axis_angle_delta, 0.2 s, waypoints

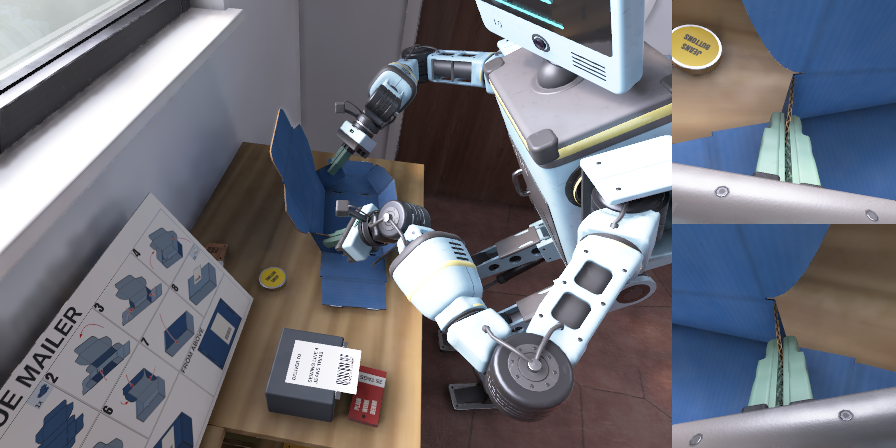R 553 -125 69, 59 41 -70, 41 -90 -17, 2. L 554 133 70, 61 -40 -69, -41 -90 16, 2. Base. Camera 569 749 719, -3 -72 -70, -100 0 4

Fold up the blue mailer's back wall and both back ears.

right position: 0.6 0.9 -0.5; rotation: -0.43 0.41 -0.80 15.6; gripper: 0.0
left position: 0.6 -1.0 -0.5; rotation: 0.41 0.43 0.80 15.6; gripper: 0.0
base: 0.0 0.0 0.0
